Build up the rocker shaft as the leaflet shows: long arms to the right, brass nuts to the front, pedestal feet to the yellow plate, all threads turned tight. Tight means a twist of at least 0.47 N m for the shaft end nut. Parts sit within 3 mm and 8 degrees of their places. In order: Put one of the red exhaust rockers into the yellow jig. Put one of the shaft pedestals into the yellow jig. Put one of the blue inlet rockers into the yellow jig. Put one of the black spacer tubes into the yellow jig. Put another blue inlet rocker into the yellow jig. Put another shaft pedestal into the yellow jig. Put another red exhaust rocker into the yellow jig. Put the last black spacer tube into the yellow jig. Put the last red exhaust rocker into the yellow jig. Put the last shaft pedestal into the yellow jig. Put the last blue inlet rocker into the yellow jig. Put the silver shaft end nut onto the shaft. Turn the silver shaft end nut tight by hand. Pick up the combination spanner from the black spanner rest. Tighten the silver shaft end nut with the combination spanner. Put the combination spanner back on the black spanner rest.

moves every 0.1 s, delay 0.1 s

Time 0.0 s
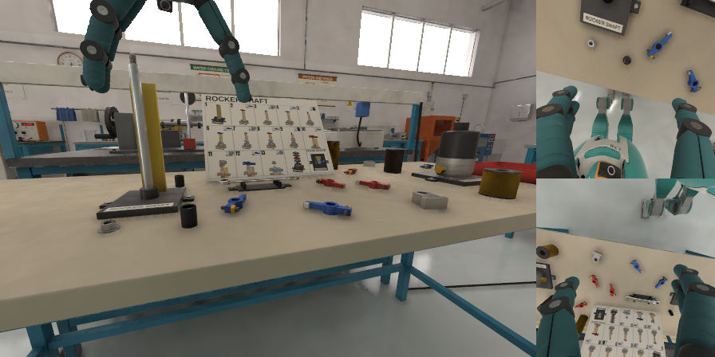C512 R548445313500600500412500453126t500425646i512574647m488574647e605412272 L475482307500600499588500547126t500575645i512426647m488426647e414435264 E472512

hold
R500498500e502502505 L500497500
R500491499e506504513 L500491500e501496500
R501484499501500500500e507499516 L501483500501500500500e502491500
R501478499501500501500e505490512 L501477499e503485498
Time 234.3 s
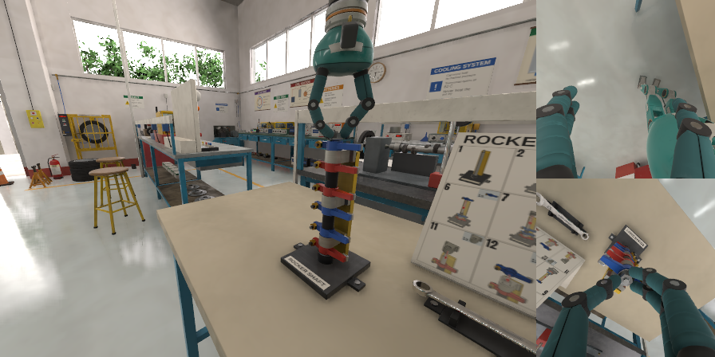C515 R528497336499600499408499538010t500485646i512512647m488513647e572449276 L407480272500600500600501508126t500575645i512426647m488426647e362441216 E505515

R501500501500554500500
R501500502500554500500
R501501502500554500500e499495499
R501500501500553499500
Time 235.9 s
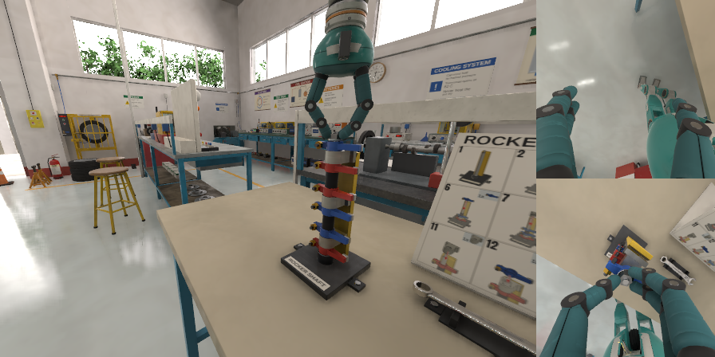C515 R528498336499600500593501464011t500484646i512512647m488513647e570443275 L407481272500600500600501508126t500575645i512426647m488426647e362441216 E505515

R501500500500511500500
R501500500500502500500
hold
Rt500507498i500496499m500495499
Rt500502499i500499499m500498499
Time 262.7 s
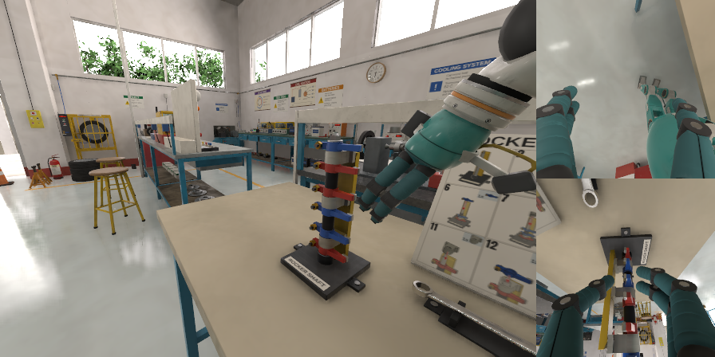C515 R543525318470586541418499442030t500476645i512523647m488522647e618462250 L407481272499600500600501508126t500575645i512426647m488426647e362441216 E505515

Ri500501500m500501500
Rt500493503i500508502m500508502
Rt500477505i500524504m500524504
Rt500462503i500538503m500538503
Rt500457498i500539499m500539499
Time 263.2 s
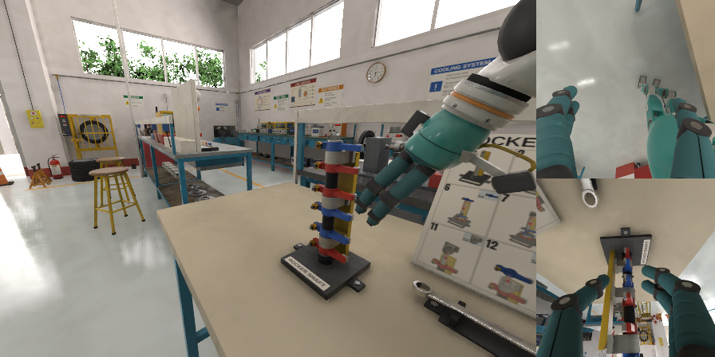C515 R542525318470586541418499442070t500456650i512543651m488543651e618462250 L408481272499600500600501508126t500575645i512426647m488426647e362441216 E505515

Ri500529496m500529496
Rt500484496i500518496m500518496
Rt500494497
hold
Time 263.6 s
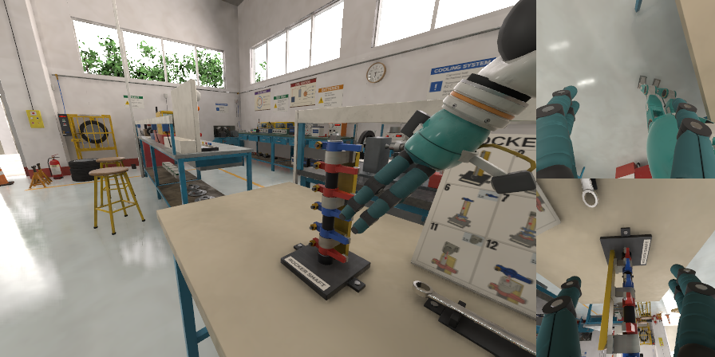C515 R542525318470586541418499442126t500426646i512573647m488573647e618462250 L408481272499600500600501508126t500575645i512426647m488426647e362441216 E505515

R501500500500501500500t500503499i500497499m500496499
R504500498498504501500t500512500i500488500m500488500
R508499495496509503500t500513500
R513499491492517506500t500511500i500489500m500489500
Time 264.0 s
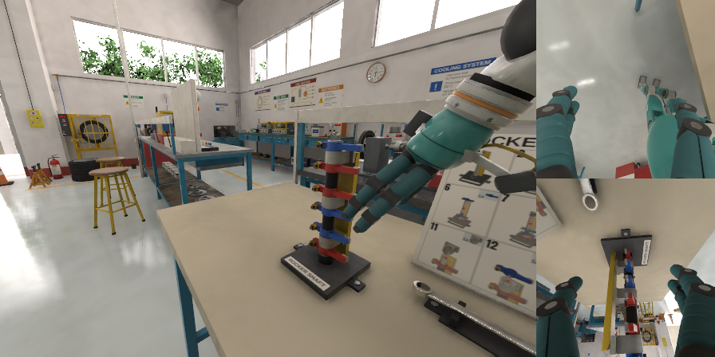C515 R544525318471587540416497446116t500433646i512566647m488566647e618462250 L407481272500600500600501508126t500575645i512426647m488426647e362441216 E505515

R517499488488525508500t500507500i500490500m500489500
R519500487486531509500t500505500i500489500m500489500
R519500488485534510500t500504500i500489500m500489500
R516502489485534509500t500505500i500489500m500489499e505495492
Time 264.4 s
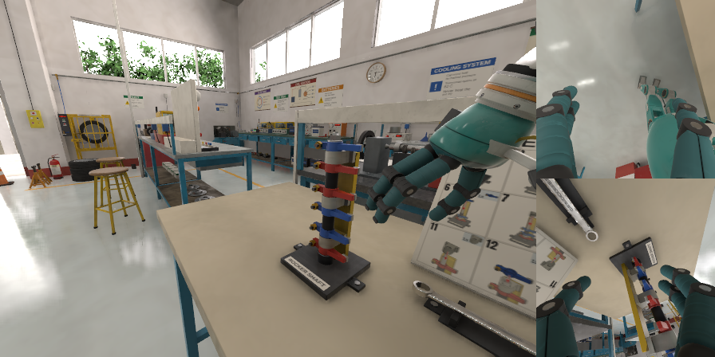C515 R552525312475591534403477492092t500443646i512552647m488551647e622461244 L407481272500600500600501508126t500575645i512426647m488426647e362441216 E505515

R515505490486535508500t500507500i500489496m500489495e503495495
R514508491486537508500t500508500i500489492m500488490
R514511490485539508500t500509499i500488486m500487485
R513511492486541507500t500509496i500489487m500489488
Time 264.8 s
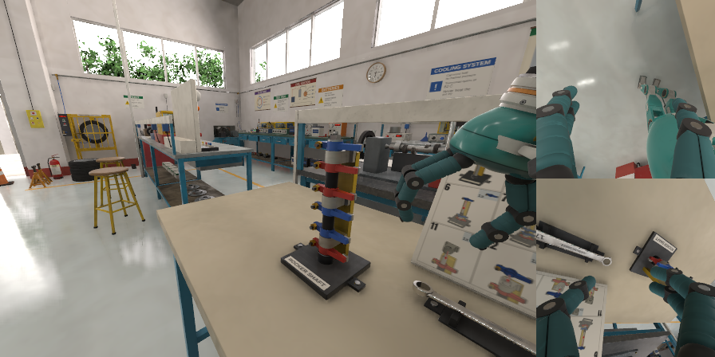C515 R558528307480595526418470549068t500451646i512537640m488536638e623460242 L407481272500600500600501508126t500575645i512426647m488426647e362441216 E505515

R512512492487541506500t500509493i500489491m500490493
R510514493487541505500t500509490i500490496m500490498e498502503
R510515493488542504500t500512487i500491499m500494500e497501504
R509515494489542503500t500510490i500495500m500495500
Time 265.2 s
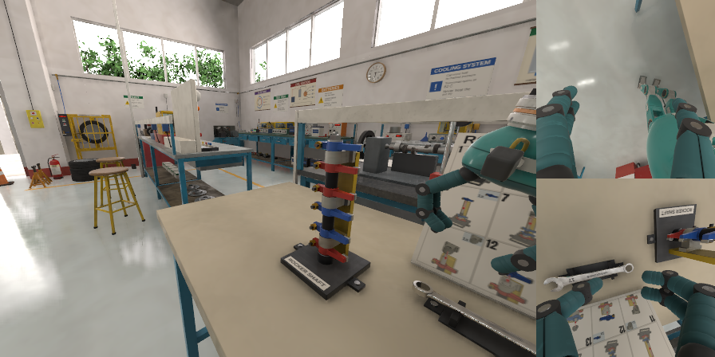C515 R563534304487598517466479592043t500464636i512525631m488524631e623461243 L407481272499600500600501508126t500575645i512426647m488426647e362441216 E505515

R510516493489543502500t500508494i500497500
R509517493490543501500t500506498
R509518494491542500500t500505500i500499500
R510519493492542499500t500506500e497505504
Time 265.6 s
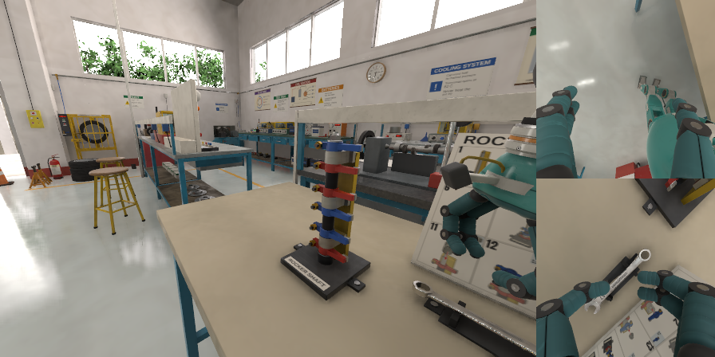C515 R568542301493599508529494595032t500473629i512522631m488522631e622465245 L408481272499600500600501508126t500575645i512426647m488426647e362441216 E505515

R511519493493541499500t500504500e498505503
R510517494494535498500e499506502
R509518493495527498500e499508502
R507512496498518498500e500504500
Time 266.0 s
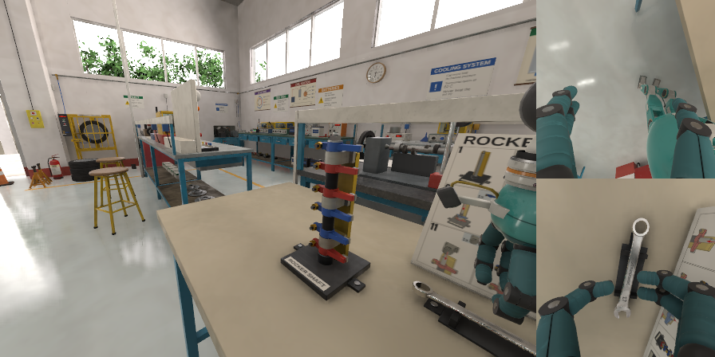C515 R572550298498600501573501568028t500477629i512522631m488522631e621468246 L408481272499600500600501508126t500575645i512426647m488426647e362441216 E505515

R505509497499511499500
R502504498499506500500
hold
hold
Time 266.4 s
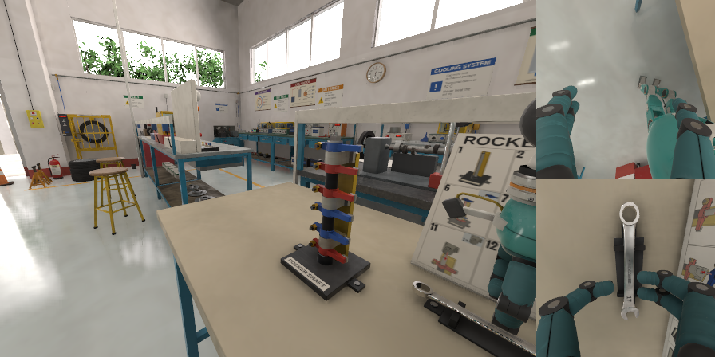C515 R573552297499600500580501559028t500477629i512522631m488522631e621468246 L408481272499600500600501508126t500575645i512426647m488426647e362441216 E505515

R502504499
R504509497
R506513496500501500500
R505516497500502500500
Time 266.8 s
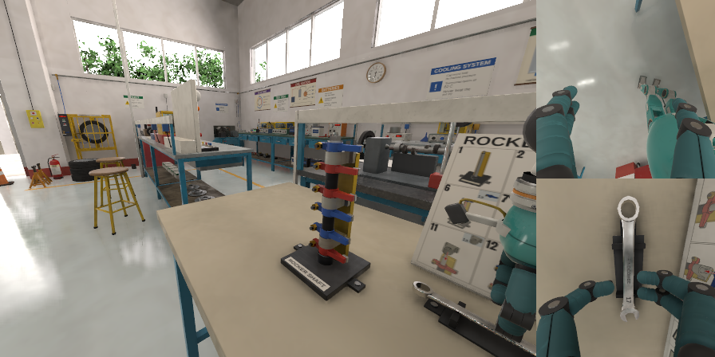C515 R575556296499600499581501559028t500477629i512522631m488522631e622470245 L408481272499600500600501508126t500575645i512426647m488426647e362441216 E505515

R504517498
R502517498500501500500
R501515500
R500514500
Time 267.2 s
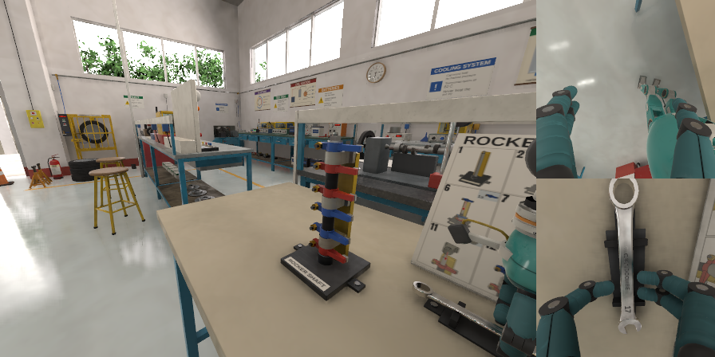C515 R576563295499600499582501558028t500477629i512522631m488522631e622474245 L408481272499600500600501508126t500575645i512426647m488426647e362441216 E505515

R500510500
R500506500
hold
hold
R500497499
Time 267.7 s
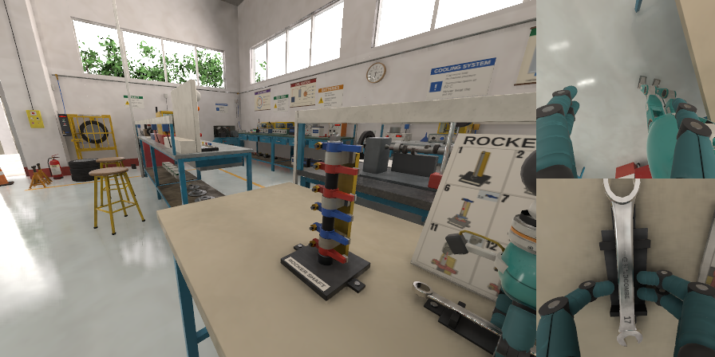C515 R576566295499600500582501558027t500477629i512522630m488522630e621475246 L407481272499600500600501508126t500575645i512426647m488426647e362441216 E505515

R500493499
R500493501
hold
hold
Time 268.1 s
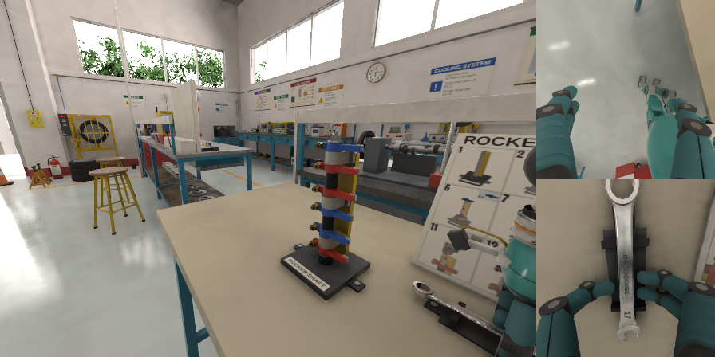C515 R576563295499600500582501558027t500477629i512522631m488522631e622474245 L408481272499600500600501508126t500575645i512426647m488426647e362441216 E505515

hold
Rt500504500i500495500m500495500
hold
Ri500495500m500495500
Rt500503500i500495500m500495500
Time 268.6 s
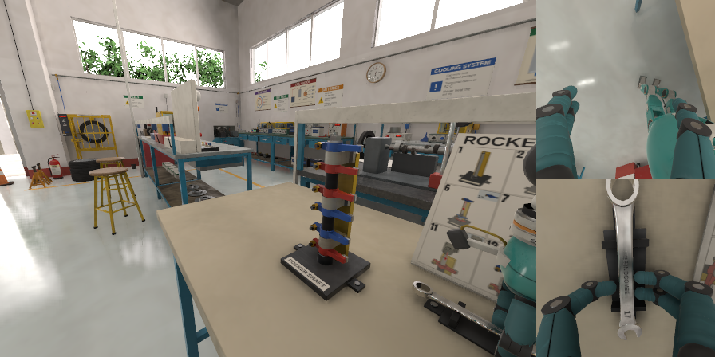C515 R576563295499600500582501558020t500481629i512517631m488518631e622474245 L407481272499600500600501508126t500575645i512426647m488426647e362441216 E505515

Rt500503500i500495500m500495500
Rt500503500i500495500m500495500
Rt500501500i500498500m500497500
Rt500502498i500498498m500498498
Rt500505496i500495497m500495497
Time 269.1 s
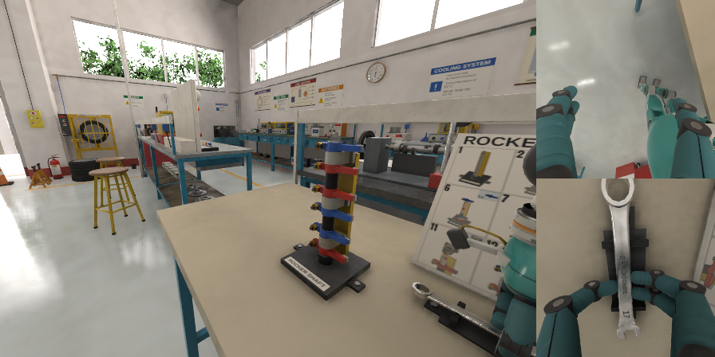C515 R576563295499600500582501558014t500482630i512514631m488514631e622474245 L407481272499600500600501508126t500575645i512426647m488426647e362441216 E505515

Rt500508495i500493496m500493496
hold
Rt500508496i500493497m500492497
Ri500493497
hold
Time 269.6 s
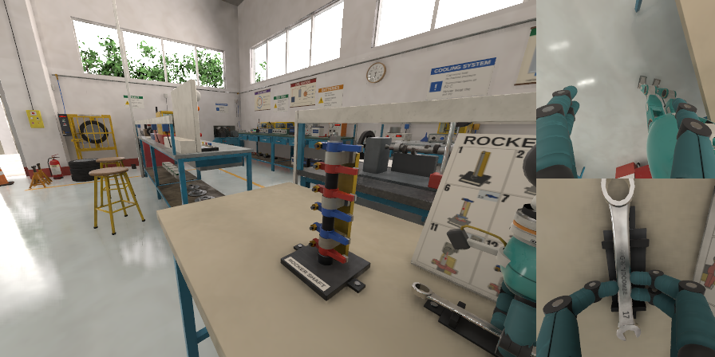C515 R576564295499600500582501558012t500483629i512513630m488512631e622474245 L408481272499600500600501508126t500575645i512426647m488426647e362441216 E505515

Rt500509496
R500499500
R500497500
R500496500
R500495500
R500496500
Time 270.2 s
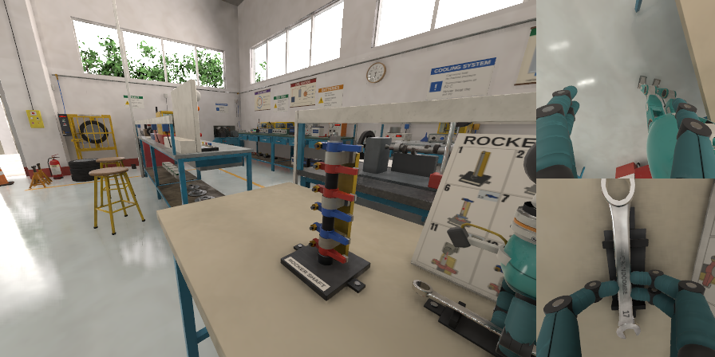C515 R576562295499600500582501558012t500484629i512513631m488513631e622474245 L408481272499600500600501508126t500575645i512426647m488426647e362441216 E505515

hold
R500499499
hold
hold
R500495500
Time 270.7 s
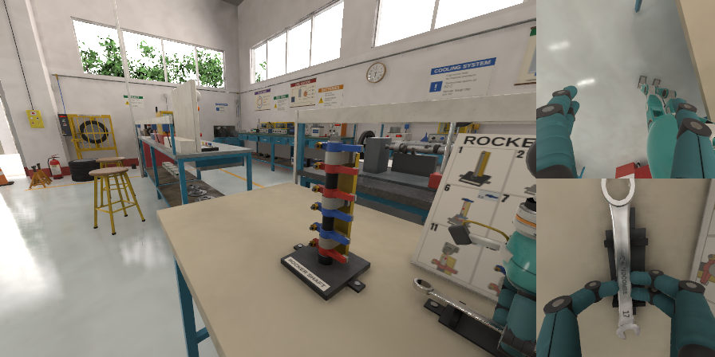C515 R576562295499600500582501558012t500484629i512513631m488513631e622473245 L407481272499600500600501508126t500575645i512426647m488426647e362441216 E505515

R500489501
R499483502500498500500
R497479502500493500500
R494473503500481500500e499484502
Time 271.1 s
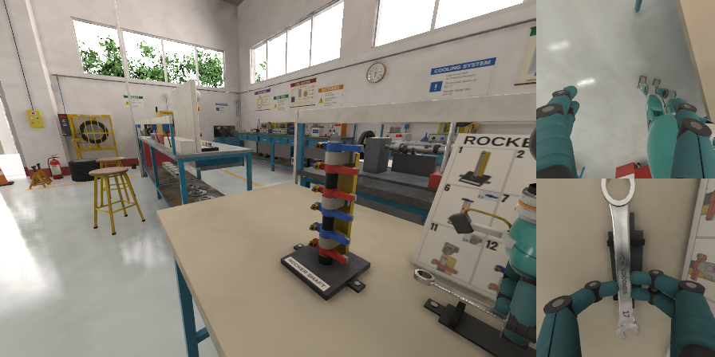C515 R576556295499600500580501560012t500484629i512513631m488513631e622471244 L408481272499600500600501508126t500575645i512426647m488426647e362441216 E505515

R493469504500471500500
R493470504500466500500t500508496m500492495
R493473504500464500500
R493475504500463500500
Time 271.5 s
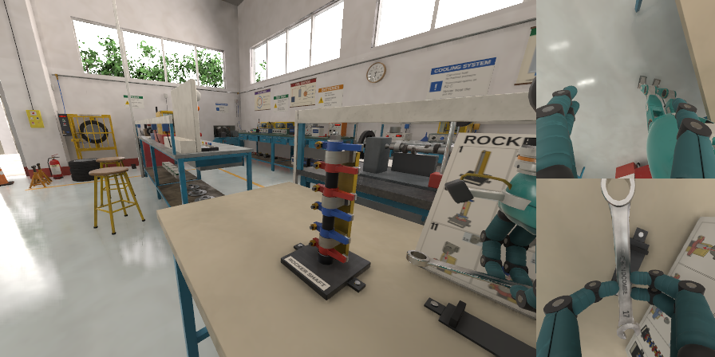C515 R572542297499600500541500591012t500484629i512513631m488513631e622464245 L407481272499600500600501508126t500575645i512426647m488426647e362441216 E505515

R494477504500463500500
R494478504500463500500
R494479504500463500500
R494479504500463500500e496490503
